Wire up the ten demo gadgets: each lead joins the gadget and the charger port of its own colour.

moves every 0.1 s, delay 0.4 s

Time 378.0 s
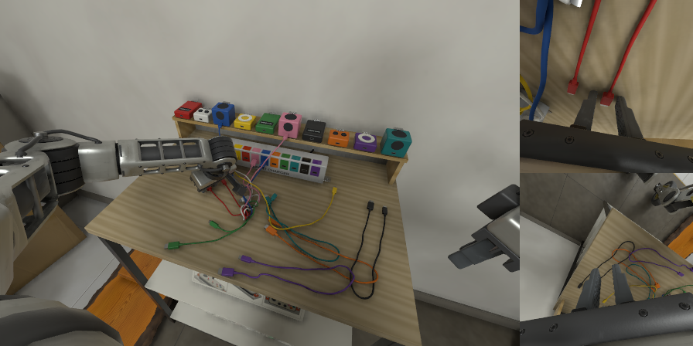C542 R575581286492598516411500455019e624536221 L460625366467587537425500434029e418557310 E525542

hold
L500486500
L502471500500501500500
L506457502500507500500
L511453504500515500500
L519467507500525500500
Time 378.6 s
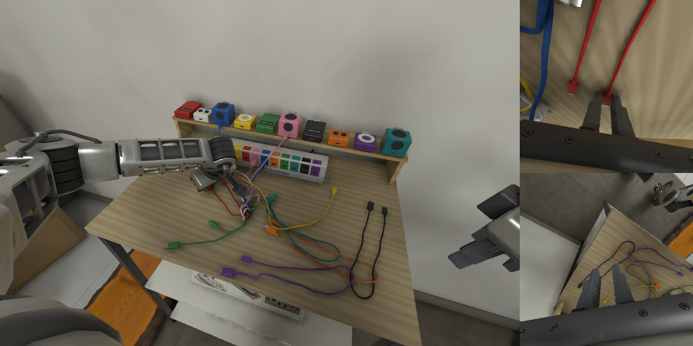C542 R575581286492598516411500455019e624536221 L460624365467587537425500434015e418557310 E525542

L525486508500532500500
L528498508500536500500
L528502508500537499500
L528505510500537499500
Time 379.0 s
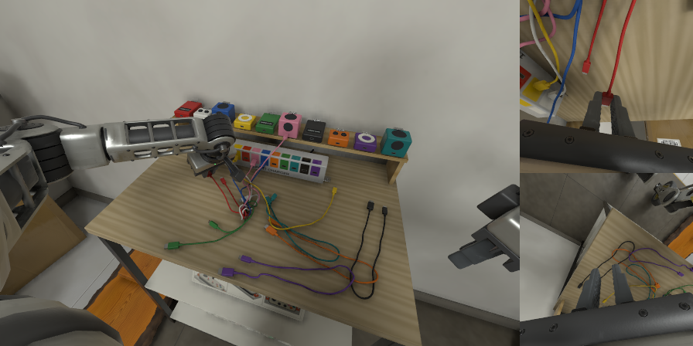C542 R575581286492598516411500455019e624536221 L464606367474587542415500447015e415550311 E525542

L528509512500535500500
L526517518500527500500
L521523523500517500500
L513522521
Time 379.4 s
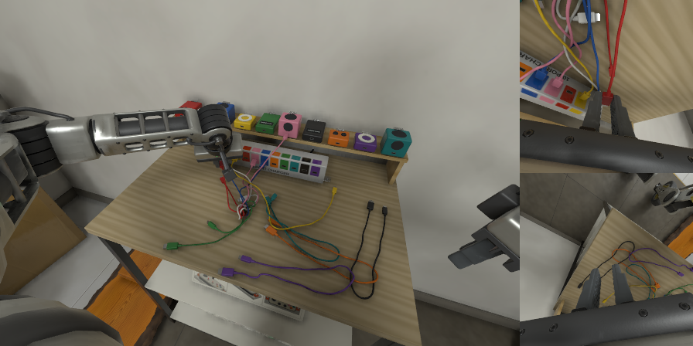C542 R575581286492598516411500455019e624536221 L476606370499587549400500497015e413549310 E525542

L506515514501502500500
L502507506
L500502502500500500500
hold
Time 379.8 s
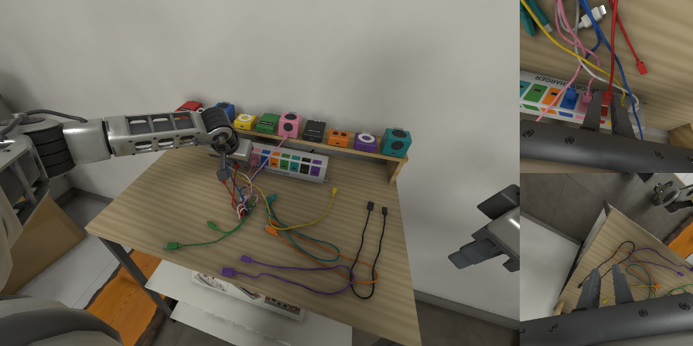C542 R575581286492598516411500455019e624536221 L486613379516587546405500531015e420552313 E525542

hold
L500500500
L500500501
L500500505
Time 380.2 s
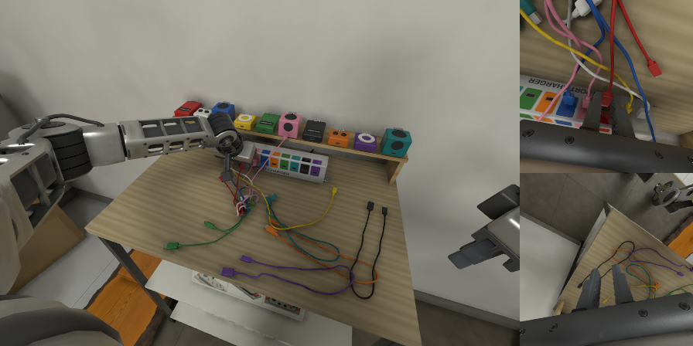C542 R575581286492598516411500455019e624536221 L487616381516587547405500532015e422553314 E525542

L499499510
L500499510
L501500508
L502500507
L503500508
